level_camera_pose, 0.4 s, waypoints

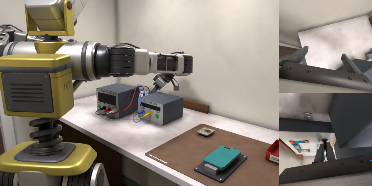R 63 354 1273, -58 78 23, -36 0 -93, 10. L -349 266 1238, -13 86 48, 96 0 26, 110. Base. Camera 435, 0 26 96, 100 0 0
R516589568442578523464500407010 L413566560487586548596500526110 B500500500

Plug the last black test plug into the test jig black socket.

R516594568443579523463500407000 L413567560487587548596500526110
